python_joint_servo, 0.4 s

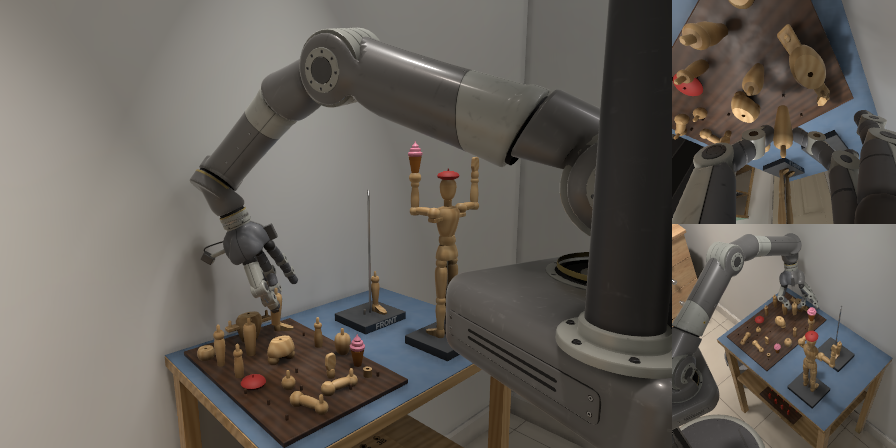R joints -36 61 -12 63 -30 87 30, 641 258 119, -11 -35 -93, 92 -40 5, 20, tips 0 -24 175, 30 99 175, 0 19 178, -30 98 175. Torso joints 792. Camera -278 472 454, 91 -36 -19, -37 -93 -3
arm.servo_j([-0.634, 1.058, -0.205, 1.095, -0.528, 1.515, 0.521])
arm.gripper.move(0.020)
arm.move_thumb(0.000, -0.024, 0.175)
arm.move_index(0.030, 0.099, 0.175)
arm.move_middle(0.000, 0.019, 0.178)
arm.move_ring(-0.030, 0.098, 0.175)
torso.move(0.792)

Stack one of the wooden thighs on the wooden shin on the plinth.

arm.servo_j([-0.565, 0.893, -0.200, 1.252, -0.374, 1.422, 0.681])
arm.gripper.move(0.005)
arm.move_thumb(0.000, -0.013, 0.171)
arm.move_index(0.030, 0.097, 0.176)
arm.move_middle(0.000, 0.003, 0.171)
arm.move_ring(-0.030, 0.094, 0.176)
